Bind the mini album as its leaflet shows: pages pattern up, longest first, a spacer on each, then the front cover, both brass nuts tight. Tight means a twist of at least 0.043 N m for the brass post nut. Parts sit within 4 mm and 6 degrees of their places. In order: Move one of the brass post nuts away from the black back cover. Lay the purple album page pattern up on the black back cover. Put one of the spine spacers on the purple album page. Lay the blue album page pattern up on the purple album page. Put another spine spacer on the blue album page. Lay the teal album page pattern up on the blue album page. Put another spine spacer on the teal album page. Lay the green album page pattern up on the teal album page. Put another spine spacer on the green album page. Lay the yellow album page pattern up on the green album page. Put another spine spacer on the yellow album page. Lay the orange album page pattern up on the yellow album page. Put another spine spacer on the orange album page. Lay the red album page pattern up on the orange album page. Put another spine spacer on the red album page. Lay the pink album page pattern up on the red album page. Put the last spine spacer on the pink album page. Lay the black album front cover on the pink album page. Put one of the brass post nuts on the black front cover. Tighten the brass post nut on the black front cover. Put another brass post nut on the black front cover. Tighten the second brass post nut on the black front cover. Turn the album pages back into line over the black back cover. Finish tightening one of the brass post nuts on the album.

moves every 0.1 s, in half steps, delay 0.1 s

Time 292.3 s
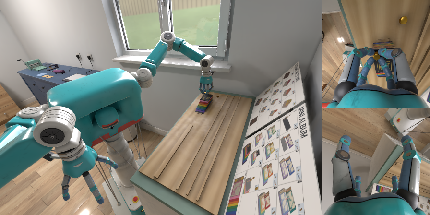C533 R432597314499600500580501560126t500427623i572500623m500572623r428500623e369574300 L556632486501600500598499521016t500515622i515500622m500486623r485500622e499547518

L500496500500382500500
L500498500500384500500i501500500m500498500r499500500e503498496
L500498502500386498500
L500496502500384498500t500501500
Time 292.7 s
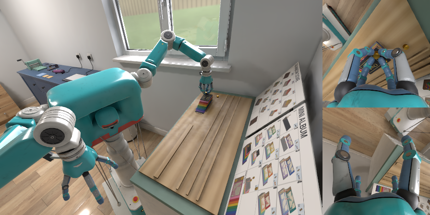C533 R432597314499600500580501560126t500427623i572500623m500572623r428500623e369575300 L556632486500600501547499588017t500515622i515500622m500485623r485500622e500545517

L500496500500384500500t500502500i502500500m500498500r499500500
L500498500500384500500t500502501i502500501r498500501
L500498502500384500500
L498498502500384498500t500501501m500499501
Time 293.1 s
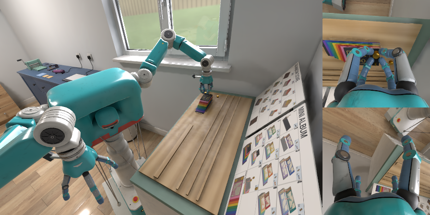C533 R432597314499600500580501560126t500427623i572500623m500572623r428500623e369575300 L556632486499600501464499593021t500517623i517500623m500483623r483500623e500544515

L498498500500384498500i501500500
L500498500500384500500
L500498502500384500500
L500498502500384498500
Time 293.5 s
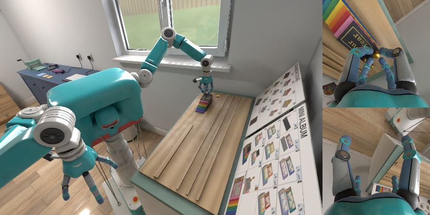C533 R432597314499600500580501560126t500427623i572500623m500572623r428500623e369575300 L557632486499600500406499534022t500518623i518500623m500482624r482500623e500541513

L498496502500384498500
L498496500500384500500
L500498500500382500500
L500498502500384498500
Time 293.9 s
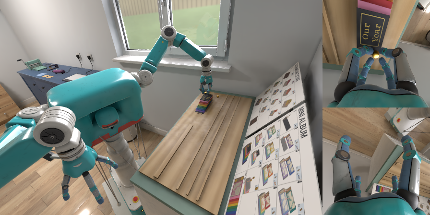C533 R432597314499600500580501560126t500427623i572500623m500572623r428500623e369575300 L556631486499600500413499450022t500518623i518500623m500482624r482500623e501539510

L500498502500386498500e500490490
L500498500500384498500
L500500500500382498500
L498500502500384500500
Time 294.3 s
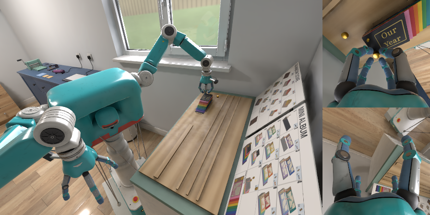C533 R432597314499600500580501560126t500427623i572500623m500572623r428500623e369575300 L557632486500600500482500402022t500518623i518500623m500482624r482500623e501536507

L498500502500384500500
L500502500500392498500
L500500500500432498500
hold
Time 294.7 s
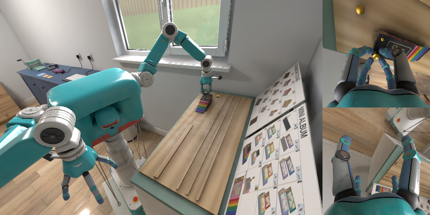C533 R432597314499600500580501560126t500427623i572500623m500572623r428500623e369575300 L556633486500600500557500418022t500518623i518500623m500482624r482500623e502533503

hold
L500498502500500500500
Lt500495500i496500500m500505500r504500500
Li495500500m500506500r505500500
L498500500t500494500i495500500m500506500r505500500
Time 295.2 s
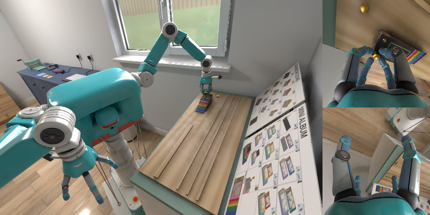C533 R432597314499600500580501560126t500427623i572500623m500572623r428500623e369575300 L556632486500600500561500421021t500517623i518500623m500483624r483500623e502533502

Lt500494500i495500500m500507499r505500500
Lt500500499i495500500m500505500r500500499
Lt500501499i497500500m500501499
Lt500494497i495500497m500508496r507500497
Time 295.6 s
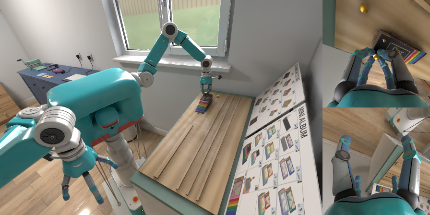C533 R432597314499600500580501560126t500427623i572500623m500572623r428500623e369575300 L556633486500600500561500421012t500513624i513500624m500487625r487500624e503533502

Lt500489496i491500494m500512493r512500495
Lt500490496m500511494
Li491500495m500511494
L500498502500508500500m500512494
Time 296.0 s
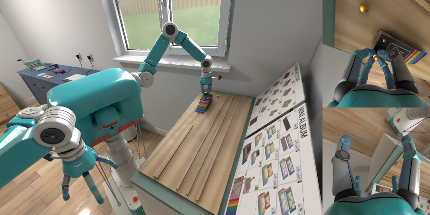C533 R432597314499600500580501560126t500427623i572500623m500572623r428500623e369575300 L556633486500600500561500421010t500512624i512500623m500488624r488500623e503533502

L500498502500548500500
L498498502500590500500i490500495
L498498502500612500500
L500498502500616502500t500490495i489500494m500513493r511500494
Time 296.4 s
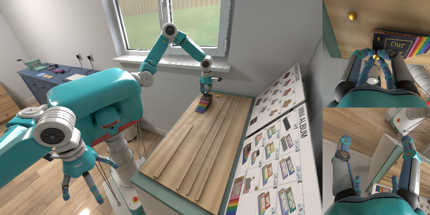C533 R432597314499600500580501560126t500427623i572500623m500572623r428500623e369575300 L556633486501600500521500402010t500512624i512500623m500488624r488500623e502534504

L500498502500616502500i488500494m500514492r512500494
L498498502500616502500t500489494i487500493m500515491r513500493
L498498502500616500500m500515492
L498498502500616502500
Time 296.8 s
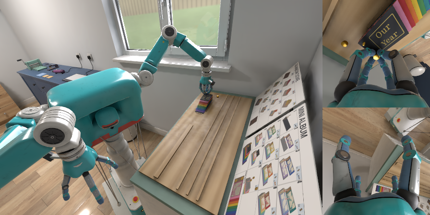C533 R432597314499600500580501560126t500427623i572500623m500572623r428500623e369575300 L556633486500600500439499421010t500512623i512500623m500489623r488500623e502538509

L500498502500616502500
L500498502500616502500
L500498502500616500500
L498498502500616500500
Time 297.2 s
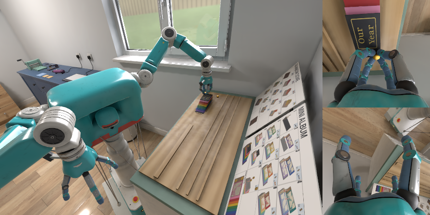C533 R432597314499600500580501560126t500427623i572500623m500572623r428500623e369575300 L556633486499600500400499494010t500512623i512500623m500489623r488500623e501540512

L498498502500618502500
L500498502500616502500
L500498502500616502500
L498498502500616500500
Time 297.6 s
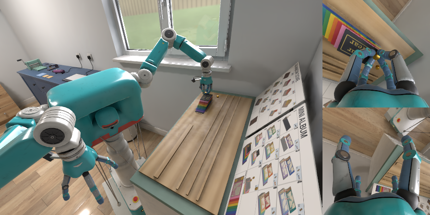C533 R432597314499600500580501560126t500427623i572500623m500572623r428500623e369575300 L556633486499600501431499572010t500512623i512500623m500489623r488500623e501543514

L498500502500616500500
L500498502500616502500
L500498502500616502500
L500500502500614502500
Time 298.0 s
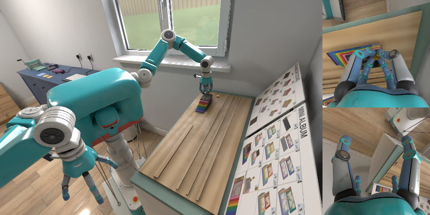C533 R432597314499600500580501560126t500427623i572500623m500572623r428500623e369575300 L556633486500600501510499599010t500511623i512500623m500489623r488500623e500544515

L498498502500616500500
L498498502498616500500
L498500502498616502500
L500500502500616502500
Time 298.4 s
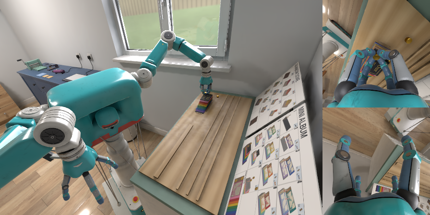C533 R432597314499600500580501560126t500427623i572500623m500572623r428500623e369575300 L556633486501600500582499558010t500512623i511500623m500489623r488500623e500546517

L500500502500618500500
L498500502500608500500r512501494
L498498502500568500500e499510508
L498498502500526500500
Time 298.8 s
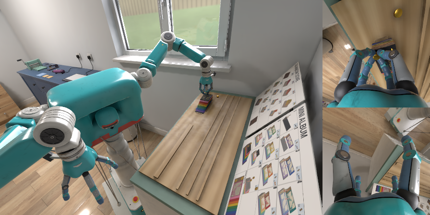C533 R432597314499600500580501560126t500427623i572500623m500572623r428500623e369575300 L556633486501600500598499482010t500512623i512500623m500489623r488500623e499547518

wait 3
Lt500493497i492501497m500509496r508501497
Lt500499499i499500499m500502499r501500499
Lt500501500i501500500m500499500r499500500
L500500500t500502500i502500500m500497500r498500500
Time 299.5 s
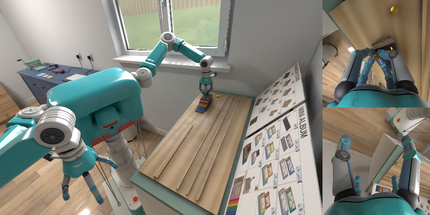C533 R432597314499600500580501560126t500427623i572500623m500572623r428500623e369574300 L556633486501600500597499477011t500512624i512500623m500488624r488500623e499548519

Lt500503500i503500500m500496500r497500500
Lt500505500i505500500m500494500r495500500
Lt500505499
Lr498500500
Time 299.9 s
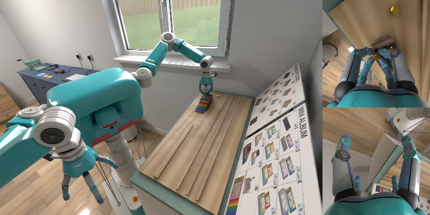C533 R432597314499600500580501560126t500427623i572500623m500572623r428500623e369574300 L556633486501600500597499477018t500516624i515500623m500485624r484500623e499548519

Lr499500500
Lt500499500
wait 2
L500496502m500500499
hold
L498494502500482500500
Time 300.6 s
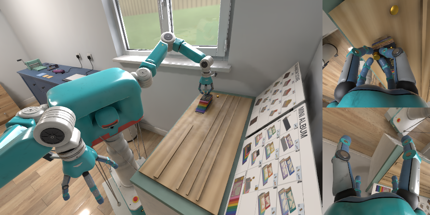C533 R432597314499600500580501560126t500427623i572500623m500572623r428500623e369574300 L556633486501600500597499477023t500518623i518500623m500481623r482500623e499548519

L498494500500438500500
L500492500500400500500
L500492500500388498500
L500494502500386498500
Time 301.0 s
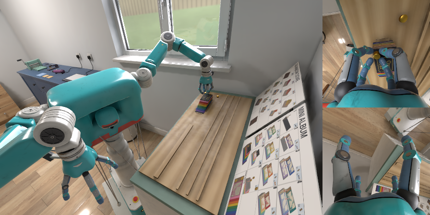C533 R432597314499600500580501560126t500427623i572500623m500572623r428500623e369574300 L556632486500600500598500518023t500518623i518500623m500481623r482500623e499547518

L500496502500384500500
L500498500500384500500
L500498500500382500500
L498496500500384498500
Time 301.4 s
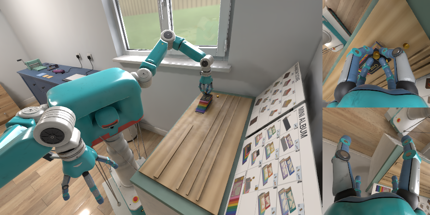C533 R432597314499600500580501560126t500427623i572500623m500572623r428500623e369574300 L556632486500600500551499586023t500518623i518500623m500481623r482500623e500545517

L500498502500384498500e501496496
L500498502500384500500
L500498500500384500500
L498498500500384500500
